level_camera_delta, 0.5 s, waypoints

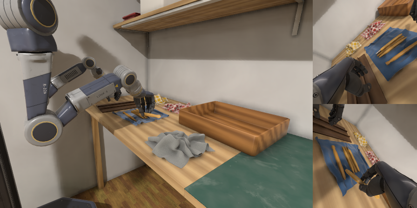R -57 248 756, 16 98 13, 35 -18 92, 8, tips 16 32 125, 21 55 127, 4 56 125, -13 51 121, -27 51 109. L -255 235 962, 0 100 -1, -86 0 -51, 30, tips 15 -24 124, 21 -69 126, 4 -69 126, -13 -69 122, -27 -72 109. Base. Camera 1070, 0 27 96, 100 -1 0

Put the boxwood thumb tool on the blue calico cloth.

R480500560513528490492t500524491i499486495m501496498r500498499 L490500512501500500500t500500500i500500500m500500500r500500500l500500500 B500500500
